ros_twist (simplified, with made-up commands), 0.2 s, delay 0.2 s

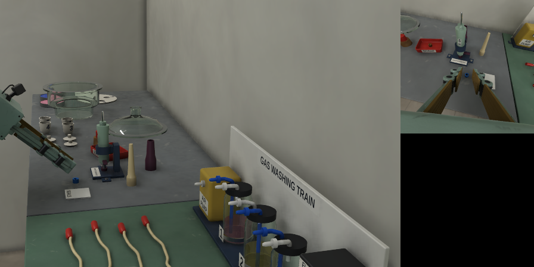R 511 -358 64, 8 -72 -68, -99 -10 0, 34. Camera -846 -320 526, 92 -27 -28, -28 -96 2

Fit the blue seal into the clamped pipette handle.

twist: {linear: {x: -0.001, y: -0.034, z: -0.054}, angular: {x: 0.00, y: 0.00, z: 0.00}}
gripper: {position: 0.034}
